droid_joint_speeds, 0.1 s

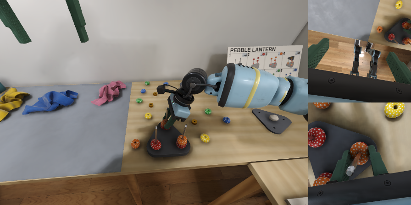R joints 126 33 -96 95 -77 66 -31, 545 -78 59, 0 37 -93, 100 0 0, 34. L joints 161 28 -90 73 -62 115 -129, 515 185 388, 0 0 -100, 0 -100 0, 110. Torso joints 311. Base. Head -4 41. Camera 228 -5 441, 76 -5 -65, -6 -100 0

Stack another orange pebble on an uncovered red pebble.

[-0.01, 0.01, 0.01, 0.01, 0.00, -0.02, -0.01, 0.60, 0.00, 0.00, 0.00, 0.01, 0.00, 0.00, 0.00, 0.00, 0.000, 0.000, 0.000, 0.00, 0.00, 0.00]
